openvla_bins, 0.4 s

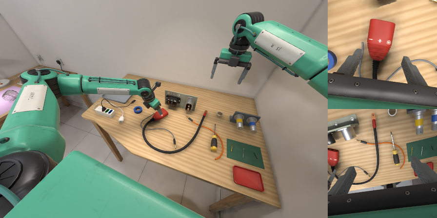R 289 -144 567, 0 70 71, 92 28 -28, 110. L -49 1 766, 24 50 83, 67 53 -52, 80. Camera 651, 0 -70 -71

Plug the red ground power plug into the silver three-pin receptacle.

128 128 128 128 128 128 255 128 153 165 120 123 136 185
